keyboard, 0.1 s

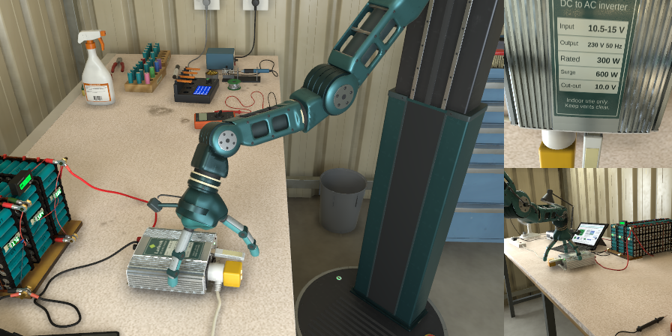R -91 635 685, 3 100 0, 56 -2 83, 148, tips 0 -100 143, 86 50 143, -86 49 143. Camera 687, 0 53 85, 100 0 0

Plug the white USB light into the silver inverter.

> d1
